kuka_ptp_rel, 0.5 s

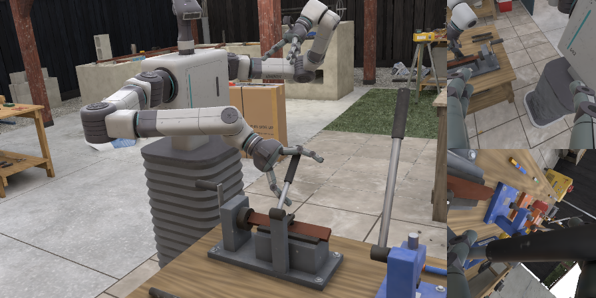R joints 77 75 -77 103 -134 39 -164, 665 -390 260, 87 0 -50, 43 52 74, 121, tips 0 -69 145, 12 69 146, -12 68 146. L joints 78 40 -46 100 -54 92 -136, 379 56 515, -31 -72 -62, -92 40 -1, 126, tips 0 75 145, 12 -74 147, -12 -74 147. Torso joints 347. Camera 1112 -1353 704, -55 77 -31, 83 56 -9

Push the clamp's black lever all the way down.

R: PTP_REL {A1 -0.02, A2 -4.61, A3 -1.16, A4 2.30, A5 -11.91, A6 10.17, A7 -1.23}
R: GRIP(108.7)
R: SET_thumb({thumb_x 0.0, thumb_y 1.6, thumb_z 0.3})
R: SET_index({index_x 0.0, index_y -1.0, index_z 0.6})
L: PTP_REL {A1 -0.30, A2 0.43, A3 0.26, A4 -0.18, A5 0.21, A6 0.26, A7 -0.43}
